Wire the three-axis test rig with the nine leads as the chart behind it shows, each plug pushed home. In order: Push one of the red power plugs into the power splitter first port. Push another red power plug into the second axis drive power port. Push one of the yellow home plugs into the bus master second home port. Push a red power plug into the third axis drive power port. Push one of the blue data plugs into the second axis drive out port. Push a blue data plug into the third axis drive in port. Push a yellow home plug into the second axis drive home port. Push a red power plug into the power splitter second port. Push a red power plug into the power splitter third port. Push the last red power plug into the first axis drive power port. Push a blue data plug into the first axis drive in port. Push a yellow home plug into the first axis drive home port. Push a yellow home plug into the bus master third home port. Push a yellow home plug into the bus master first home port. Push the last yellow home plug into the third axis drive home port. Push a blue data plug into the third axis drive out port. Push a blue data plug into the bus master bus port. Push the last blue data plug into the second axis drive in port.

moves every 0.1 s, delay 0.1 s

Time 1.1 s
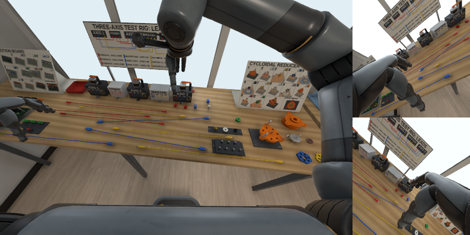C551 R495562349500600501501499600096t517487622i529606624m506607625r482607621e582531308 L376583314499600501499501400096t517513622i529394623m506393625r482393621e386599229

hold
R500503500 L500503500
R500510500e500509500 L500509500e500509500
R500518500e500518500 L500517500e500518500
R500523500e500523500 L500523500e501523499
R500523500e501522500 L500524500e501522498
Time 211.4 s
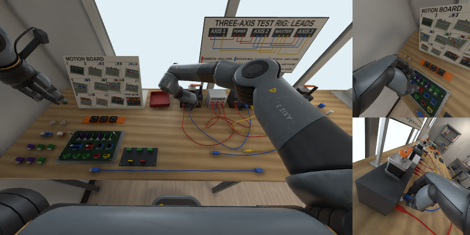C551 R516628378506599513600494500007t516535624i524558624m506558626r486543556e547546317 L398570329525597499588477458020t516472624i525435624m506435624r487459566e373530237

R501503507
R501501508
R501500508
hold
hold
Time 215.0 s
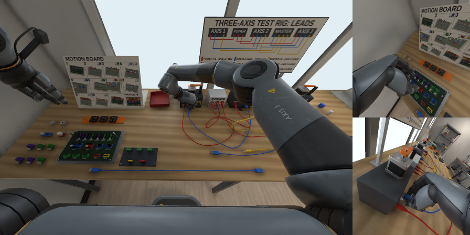C551 R515628377506599513600494500007t517535624i525559625m506557625r486543556e546546317 L398570329525597499588477458020t516472624i525435624m506435624r487459566e373530237

R502500501
R502499500
R502499501
R502499500
hold
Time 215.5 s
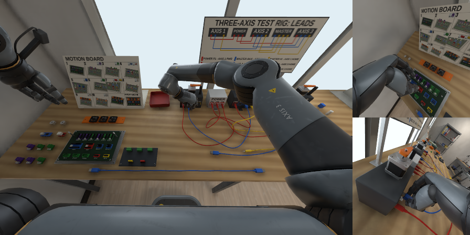C551 R516628377506599513600494500007t517535624i525558625m506557625r486543556e547546317 L398570329525597499588477458020t516472624i525435624m506435624r487459566e373530237

R501499501
Rt503530487
R500500502
hold
R499500502
hold
R501501501
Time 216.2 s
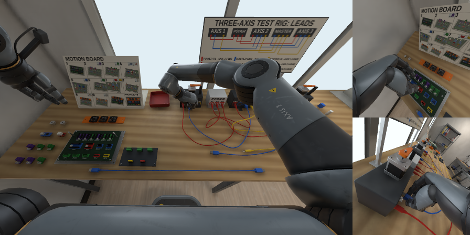C551 R516628377506599513600494500007t517535624i525559625m506557626r486543556e547546317 L398570329525597499588477458020t516472624i525435624m506435624r487459566e373530237

hold
hold
R501501499
R501502499
R501501501
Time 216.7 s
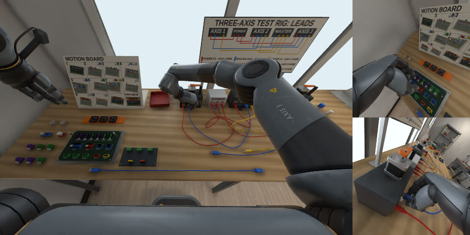C551 R517628377506599513600494500007t517535624i525558625m506557626r486543556e548546317 L398570329525597499588477458020t516472624i525435624m506435624r487459566e373530237

R500500502
R500499502
R500500503
R500499503
R501499502
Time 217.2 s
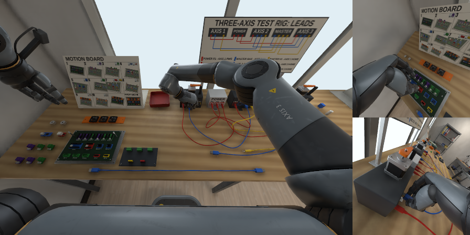C551 R517628377506599513600494500007t516535624i525558625m506558626r486543556e547546317 L398570329525597499588477458020t516472624i525435624m506435624r487459566e373530237

R501500501
R499501501
R499500501
R500499502
R500499503
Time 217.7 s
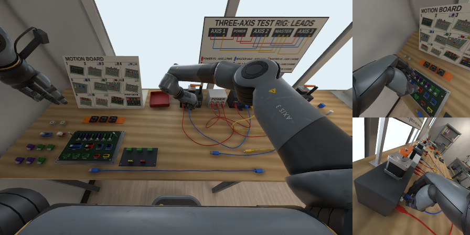C551 R516628377506599513600494500007t516535624i525558625m506558626r486543556e547546317 L398570329525597499588477458020t516472624i525435624m506435624r487459566e373530237

hold
R500500503
R500501502
hold
hold
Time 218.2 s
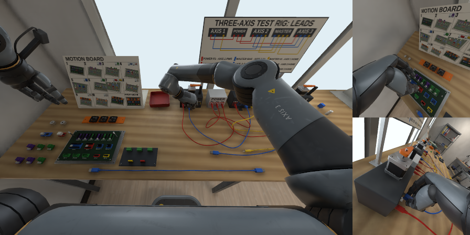C551 R516628377506599513600494499007t516535624i525558625m506558626r486543556e547547317 L398570329525597499588477458020t516472624i525435624m506435624r487459566e373530237

hold
R500500503
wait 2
R500501502
R499501502
hold
R500500503
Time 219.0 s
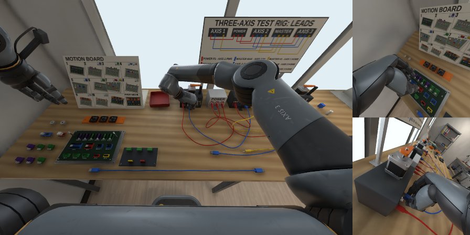C551 R516629377506599513600494499007t516535624i525558625m506558626r486543556e546547317 L398570329525597499588477458020t516472624i525435624m506435624r487459566e373530237

hold
R500500504
R500500503
R499500502
hold
hold
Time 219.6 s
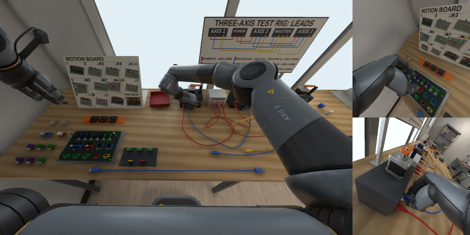C551 R516629377506599513600494499007t516535624i525558625m506558626r486543556e546547317 L398570329525597499588477458020t516472624i525435624m506435624r487459566e373530237

R500499503
R501499504
hold
R499499503
R499499502
hold
R500500503
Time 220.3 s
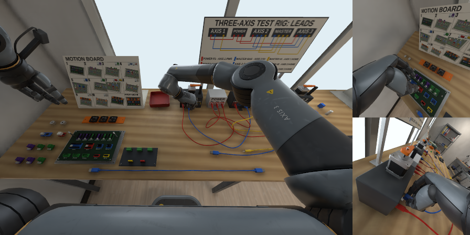C551 R516629377506599513600494499007t516535624i525558625m506558626r486543556e546547317 L398570329525597499588477458020t516472624i525435624m506435624r487459566e373530237

hold
R501499504
R500499504
R498498502
R499498502
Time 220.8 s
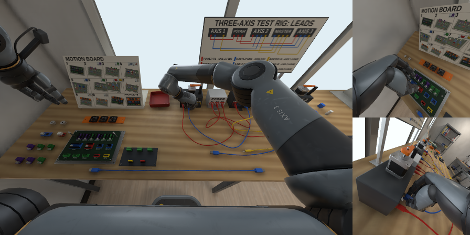C551 R516629378506599513600494499007t516535624i525559625m506558626r486543556e546547317 L398570329525597499588477458020t516472624i525435624m506435624r487459566e373530237

R501499503
hold
R501499504
hold
R500499502
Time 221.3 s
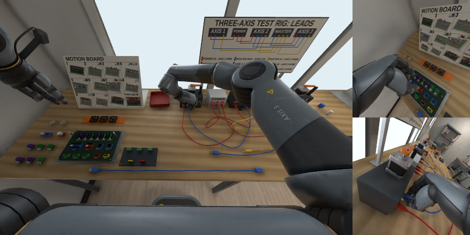C551 R516629378506599513600494500007t516535624i525558624m506558626r486543556e546547317 L398570329525597499588477458020t516472624i525435624m506435624r487459566e373530237

R500498501
R501498502
R501498503
R501499503
R501499504
